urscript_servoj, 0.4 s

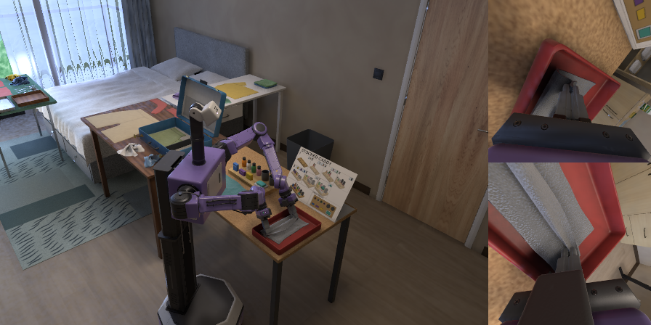R joints 94 -17 61 88 -70 -105 105, 387 82 854, 40 -35 -85, 48 -71 52, 4. L joints 113 63 36 119 -118 -36 -17, 502 251 857, 48 -22 -85, 84 -15 52, 5. Torso joints 775. Base. Camera 714 -1452 2207, -25 82 -51, 96 29 1
servoj([1.6438, -0.2953, 1.0668, 1.5420, -1.2148, -1.8360, 1.8318]) # right
rq_move(245) # right
servoj([1.9763, 1.1073, 0.6200, 2.0761, -2.0659, -0.6224, -0.3021]) # left
rq_move(242) # left
set_torso([0.775])
set_base([0.000, 0.000, 0.0000])

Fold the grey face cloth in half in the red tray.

servoj([1.6506, -0.2735, 1.0703, 1.5413, -1.2106, -1.8324, 1.8013]) # right
rq_move(252) # right
servoj([1.9767, 1.0542, 0.6283, 2.0425, -2.0160, -0.6176, -0.3087]) # left
rq_move(255) # left
set_base([0.000, 0.000, -0.0003])
